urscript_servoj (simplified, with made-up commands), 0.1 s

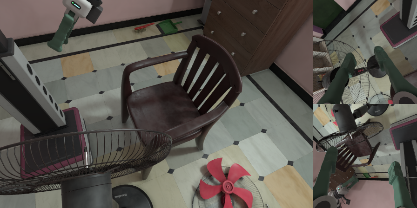R joints 77 3 45 -139 111 -105, 527 53 1223, -9 40 -91, -68 -69 -24, 100. L joints -29 86 102 -51 66 -130, 270 331 1102, 4 -67 -74, -92 27 -30, 38. Torso joints 910. Camera 696 385 1379, -51 27 -82, 39 92 6
right: servoj([1.3480, 0.0486, 0.7801, -2.4219, 1.9387, -1.8402])
right: rq_move(0)
left: servoj([-0.5018, 1.4937, 1.7753, -0.8889, 1.1514, -2.2643])
left: rq_move(159)
set_torso([0.910])

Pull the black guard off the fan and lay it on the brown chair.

left: servoj([-0.5346, 1.4453, 1.7340, -0.7907, 1.1327, -2.2332])
